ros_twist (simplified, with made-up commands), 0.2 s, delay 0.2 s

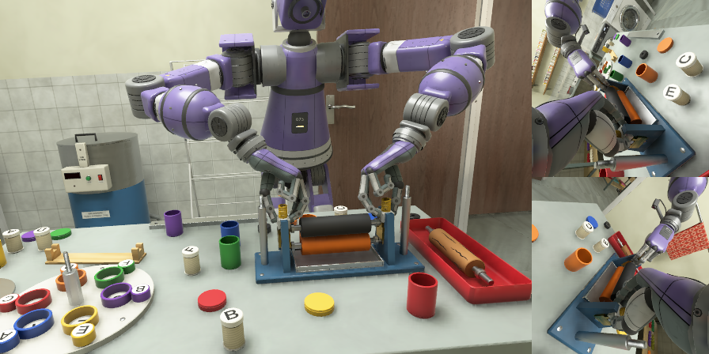R 525 -108 914, 39 -4 -92, 1 100 -4, 19, tips 15 29 124, 24 63 125, 6 63 125, -10 44 55. L 527 100 915, 40 1 -92, 3 100 2, 18, tips 16 -31 124, 24 -64 125, 6 -63 125, -10 -43 56. Base. Camera 1190 -167 1190, -96 4 -28, 6 100 -5

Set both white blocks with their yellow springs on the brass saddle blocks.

right_twist: {linear: {x: 0.002, y: -0.001, z: -0.003}, angular: {x: 0.00, y: 0.00, z: 0.00}}
right_gripper: {position: 0.023}
right_thumb: {thumb_x: -0.001, thumb_y: -0.006, thumb_z: 0.001}
right_index: {index_x: 0.002, index_y: 0.006, index_z: 0.000}
right_middle: {middle_x: 0.001, middle_y: 0.009, middle_z: 0.000}
right_ring: {ring_x: 0.000, ring_y: 0.000, ring_z: 0.000}
left_twist: {linear: {x: 0.000, y: 0.000, z: 0.000}, angular: {x: 0.00, y: 0.00, z: 0.00}}
left_gripper: {position: 0.022}
left_thumb: {thumb_x: -0.001, thumb_y: 0.006, thumb_z: 0.001}
left_index: {index_x: 0.002, index_y: -0.009, index_z: 0.000}
left_middle: {middle_x: 0.001, middle_y: -0.009, middle_z: 0.002}
left_ring: {ring_x: 0.000, ring_y: 0.000, ring_z: 0.000}
cmd_vel: {linear: {x: 0.000, y: 0.000}, angular: {z: 0.00}}
